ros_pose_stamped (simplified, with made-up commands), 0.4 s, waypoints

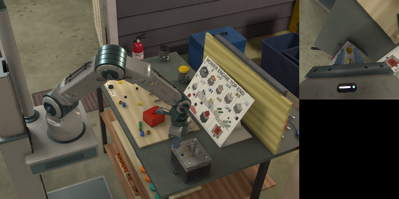R 487 -222 836, 0 0 -100, 71 70 0, 28. Base. Camera -26 -1170 1926, 29 73 -62, 93 -38 0
pose: {position: {x: 0.4866, y: -0.2218, z: 0.8363}, orientation: {x: 0.385, y: 0.923, z: 0.000, w: 0.001}}
gripper: {position: 0.0281}
base: {forward: 0.0000, left: 0.0000, turn_left: 0.000}

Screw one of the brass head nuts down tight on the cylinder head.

pose: {position: {x: 0.4861, y: -0.2218, z: 0.8364}, orientation: {x: 0.359, y: 0.933, z: 0.000, w: 0.001}}
base: {forward: 0.0006, left: 0.0000, turn_left: -0.001}
